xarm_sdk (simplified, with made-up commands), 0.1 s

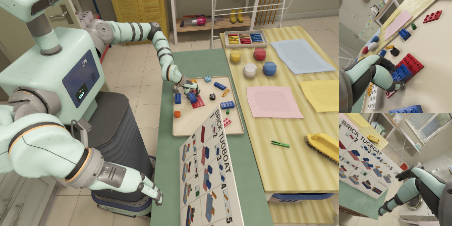R 427 -363 352, 0 0 -100, 100 0 0, 81, tips 13 -10 103, 18 89 104, 3 90 105. L 446 265 25, 2 -1 -100, -89 -46 -1, 25, tips 12 -20 104, 16 -57 104, 3 -58 104. Base. Camera 570 -483 748, -23 64 -74, 97 22 -11
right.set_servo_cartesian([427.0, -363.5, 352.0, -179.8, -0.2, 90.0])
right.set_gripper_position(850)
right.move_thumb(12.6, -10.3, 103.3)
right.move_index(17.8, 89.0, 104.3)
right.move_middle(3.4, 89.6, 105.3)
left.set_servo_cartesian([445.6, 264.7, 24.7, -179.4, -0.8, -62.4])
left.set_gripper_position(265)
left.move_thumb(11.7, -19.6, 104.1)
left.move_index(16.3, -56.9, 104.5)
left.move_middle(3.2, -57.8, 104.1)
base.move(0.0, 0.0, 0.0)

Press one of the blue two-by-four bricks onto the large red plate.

right.set_servo_cartesian([428.3, -362.6, 352.1, -179.7, -0.1, 90.0])
left.set_servo_cartesian([445.0, 264.9, 18.2, -180.0, -0.7, -62.4])
left.set_gripper_position(113)
left.move_thumb(15.4, -50.4, 92.1)
left.move_index(17.0, -37.3, 97.8)
left.move_middle(4.1, -47.8, 100.7)
